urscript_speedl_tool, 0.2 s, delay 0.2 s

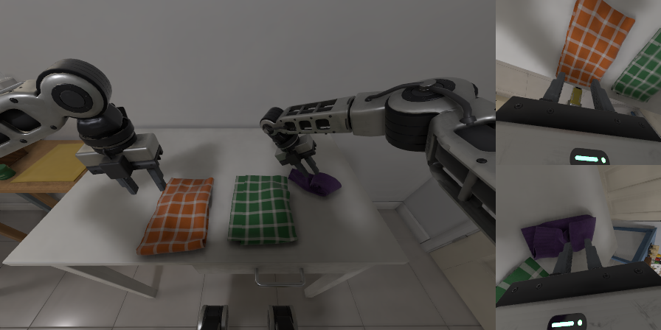R 204 393 364, 63 74 -22, 70 -67 -25, 24. L -223 292 226, 0 100 0, 99 0 16, 49. Base. Head 0 45. Camera 595, 0 71 71, 100 0 0

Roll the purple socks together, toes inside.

speedl(in_tool([0.000, 0.000, 0.000, 0.00, 0.00, 0.00]), a=5) # right
rq_move(199) # right
speedl(in_tool([0.000, 0.000, 0.000, 0.00, 0.00, 0.00]), a=5) # left
rq_move(141) # left
set_base([0.000, 0.000, 0.00])
set_head([0.00, 0.00])
